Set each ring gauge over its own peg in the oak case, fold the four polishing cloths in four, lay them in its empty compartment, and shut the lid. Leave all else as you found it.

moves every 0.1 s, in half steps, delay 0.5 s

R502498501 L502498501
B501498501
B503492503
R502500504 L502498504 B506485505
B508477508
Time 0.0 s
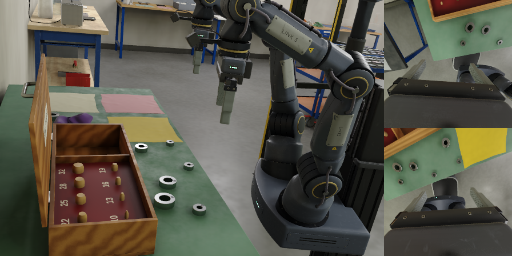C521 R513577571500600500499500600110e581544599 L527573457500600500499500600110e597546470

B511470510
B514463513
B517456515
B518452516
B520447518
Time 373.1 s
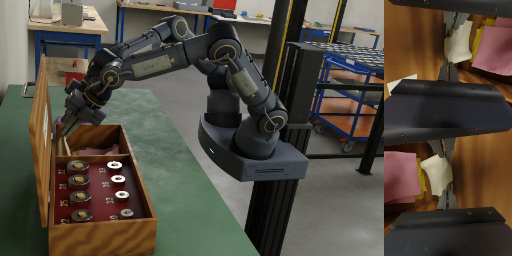C521 R415625538451582469421444476003e490553616 L421625517442582497579556524003e527545520

R528504509 L528504509
R529504510 L529508510
R529506510 L529506510
R528506509 L526506511
R525506510 L526504508
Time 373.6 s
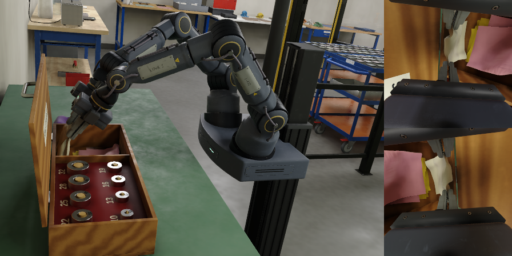C521 R419626540450581469422442476003e493549617 L426626518441581497578558524003e530542520

R522504507 L522504507
R517502507 L517504507
R513502506 L511502505
L507500505
L505498503
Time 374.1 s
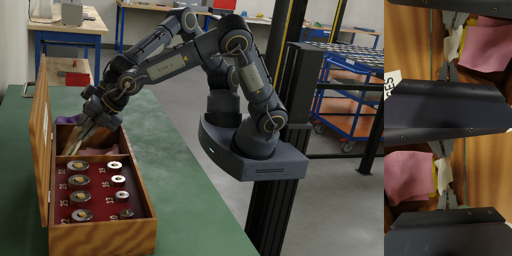C521 R426628542450581468422442476003e497545617 L433628520441581497578557524003e534539522

R503500502
hold
hold
hold
hold
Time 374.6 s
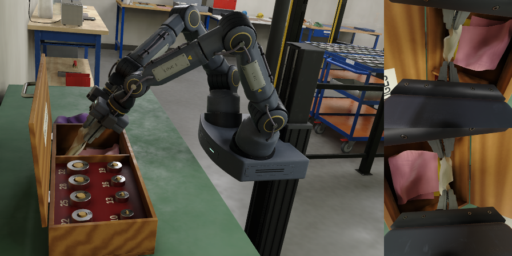C521 R430629543450581469422442476003e500543617 L437629522441581497578557524003e536537522

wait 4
R505498503501500498500 L505498503499500497500
R509498504502500494500 L511498505501500496500
R515498506503500492500 L514498507502500494500
R519502508504500491500 L517502507504500491500
R520506509503500488500 L522506507503500488500
R520510509502500487500 L523510509505500486500
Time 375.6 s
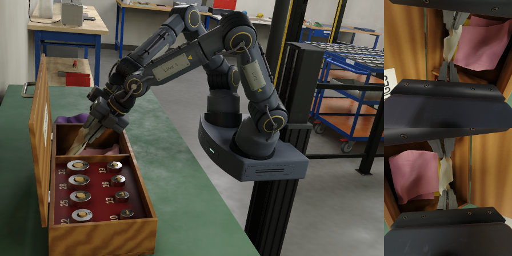C521 R431630543450581469422443476003e500543617 L437629522442581497578557524003e536537522

R525514510503500488500 L525514510505500486500
R526518508505500486500 L526518508505500486500
R526518508503500485500 L526520508503500485500
R523520509503500485500 L523520509503500485500
R522520507503500488500 L520518509503500488500
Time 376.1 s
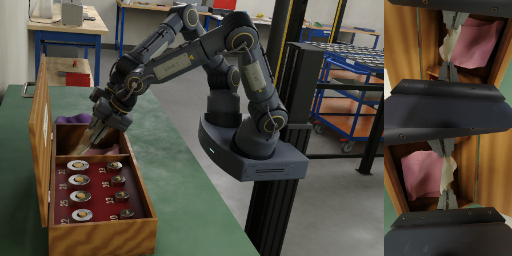C521 R435631545458586471417451475003e498543619 L442631523449586499583549526003e537537522

R519518508505500489500 L519518508504500491500
R517514507503500492500 L515516506503500492500
R511512505502500494500 L512512503502500494500
R507508505 L507508505
R503504502
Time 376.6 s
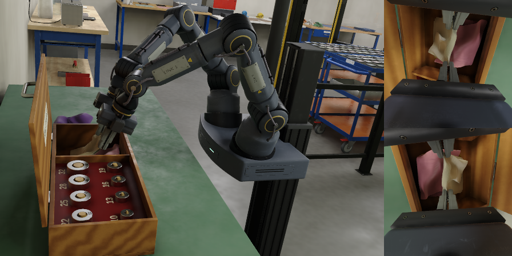C521 R441636547470592475411463473003e495544621 L448636525461592503589537527003e536538520

hold
L502498501
hold
hold
R503500502499500497500 L503502502501500496500
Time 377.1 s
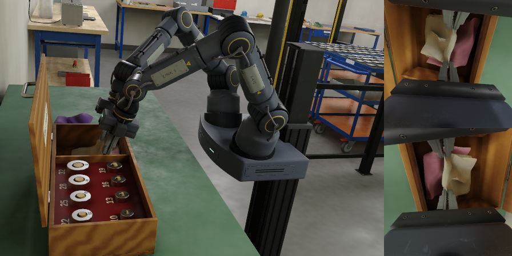C521 R444640547475594477409469472003e493546621 L451640526466594505591531528003e535540519

R505504503502500494500 L505504503502500494500
R505508503503500492500 L505508503503500492500
R508510503501500491500 L507508505503500492500
R507510505501500491500 L508508503501500491500
R504506505502500494510 L506506502502500494507
R503502502501500498507 L503504502
hold
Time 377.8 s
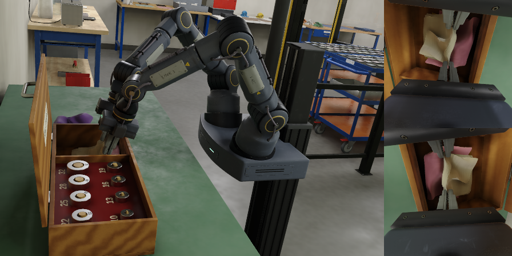C521 R445641547477595477408471472003e492547621 L451641526468595505592529528003e534540519

hold
R502498501500498500508 L502498501498500499510
hold
hold
hold
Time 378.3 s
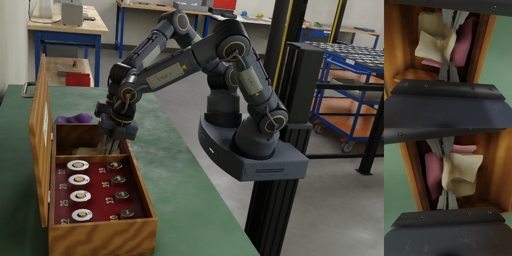C521 R446643548483596479407477472003e490549621 L452643526474596507593523529003e532542518

hold
R505498503501502496500 L505498503502500497500
R508498506501502491500 L508496506503500492500
R511498505503500488500 L511498505502500489500
R513498506505500486500 L513498506505500486500
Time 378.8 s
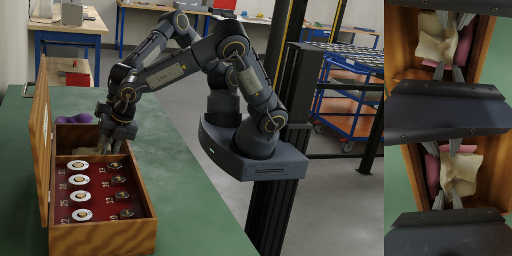C521 R446643548483596479407477471021e490549621 L452643526475596507593523529020e532542519

R515498506505500486500 L515498506506500485500
R515496506505500486500 L515496506503500485500
R514492505503500488500 L514492505503500488500
R509488504502500489500 L509488504504500491500
R505478503 L505478503
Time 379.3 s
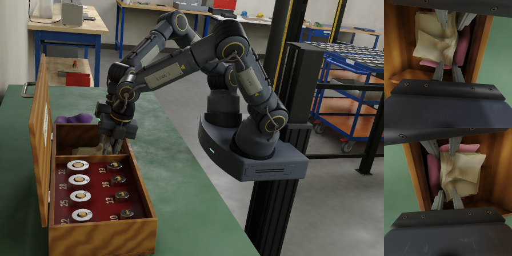C521 R447643548487597480406482472021e489551621 L453643527478597508594519529020e532543518

R502466504 L503466502
R502458501 L502456501
R498456499 L497454501
R493456500 L493458500
R488462499 L488462499
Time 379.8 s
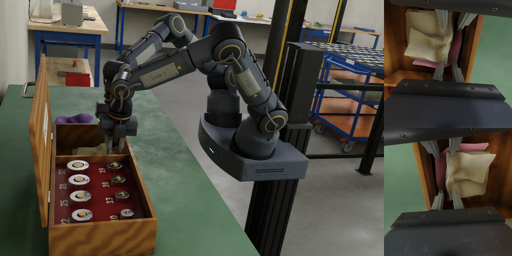C521 R450641549500599484404495471021e487553621 L457641528492599513595504530020e530544518

R488474497 L488474499
R489486498 L488486499
R493494500 L491494499
R497498501 L496498499
R499498502
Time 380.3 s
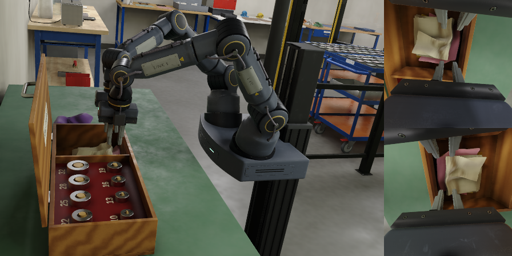C521 R450631549501599484404496471021e489550622 L456631527492599513595504530020e533541519

hold
hold
hold
R502492501 L502492501
R502484504 L502484504
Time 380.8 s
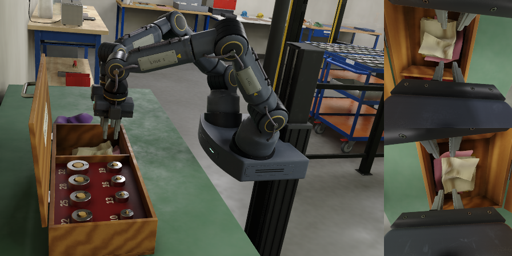C521 R447627548501599485404496471021e488551621 L453627527492599513596504529020e532542520

R499476516 L500476514
R495472533501500498503 L496470527500500500503
R488468550503500499500 L491466538
R485466560504500501505 L488466545501500498506
R482466572 L490466554
R481470581504500501508 L488470560500500500509
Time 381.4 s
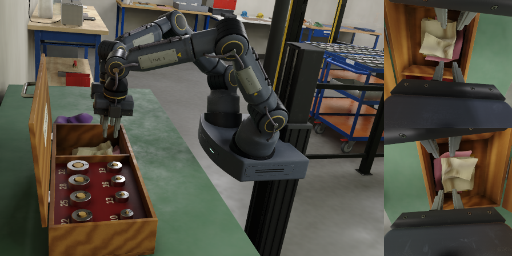C521 R447626548501599484404496471021e489551622 L453626527492599513595504529020e532542520

R479476590504500501500 L485476567500500500500
R476482595506500499511 L485482572501500498503
R474490598506500499500 L482490575
R474494606507500500504 L480496579501500498503
R475498604507500500500 L483498578
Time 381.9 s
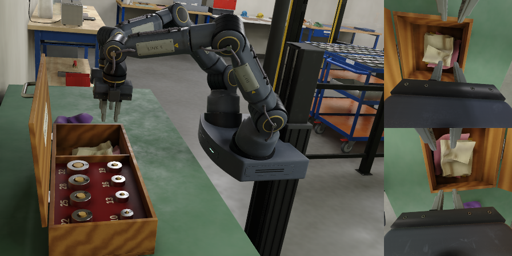C521 R442617564501599487404497471021e489545631 L450617538493599514595503530029e531540524

R476500602504500501503 L484498576503500499503
R475498600504500501500 L484498574
R476498595507500500503 L484498569
R478498589 L486500566
R481500581504500501500 L487500561501502498504
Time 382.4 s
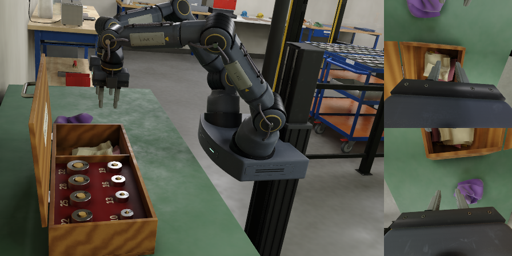C521 R435614591501600492404498471035e491539646 L445614559494599514595501530035e524541533

R484498574504500501500 L488498553
R485498560504500501503 L489498544502500501500
R489498548504500501500 L492500536
R493498534 L496498527
R496498519 L501498513
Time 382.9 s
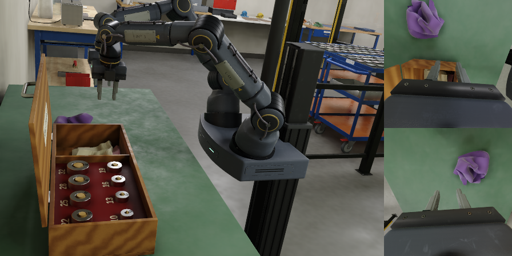C521 R427614618500600497404499470041e493538659 L440614578495599515596500530042e517544543

hold
hold
L501498498
hold
hold
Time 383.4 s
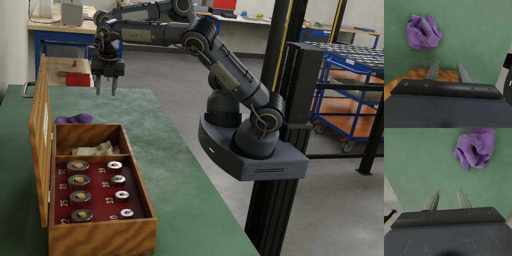C521 R423614632500600500405500470044e493538664 L437614589495599516596500529042e513547551

hold
hold
R504498498 L504500498
R503498495 L503500495
L503498495
hold
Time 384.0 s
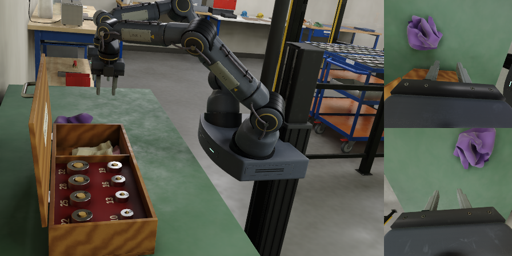C521 R423614632500600500405500470044e493538664 L437614589495599516596500529042e513548551

hold
R497506493
R492514487
R484522481
R480528476500500500503
R475534473
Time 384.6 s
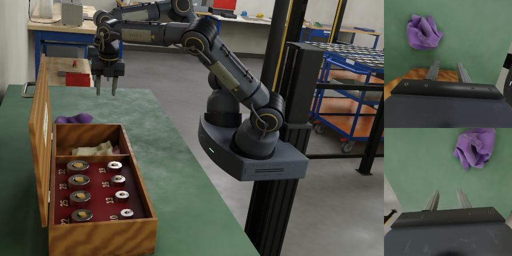C521 R423614631500600500405500470044e493538664 L437614588495599516596500529042e513547551

R472536471502500501504
R471538468
R473538469499500502505
R475534473
R477530477
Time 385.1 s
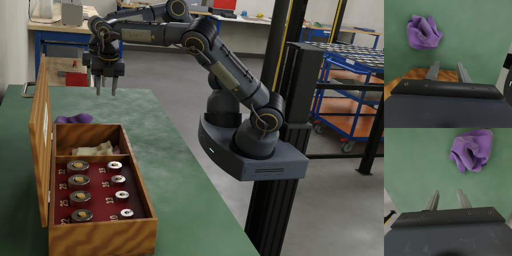C521 R419620627501600500405501470044e488542661 L437614588495599516596500529042e513547551

R482524480
R489518485
R494508491
R499500497
hold
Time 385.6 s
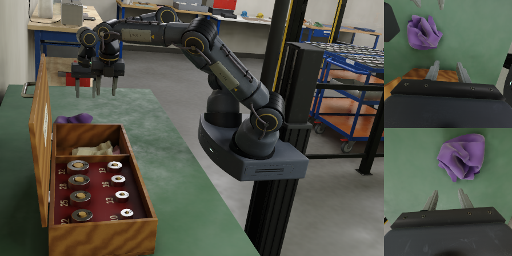C521 R411630619500600500405500470049e480551654 L437614588495599516596500529042e513547551

hold
R502506501500500500497
R502516501500500500492
R501526503
R499532504500500500497
R501538503
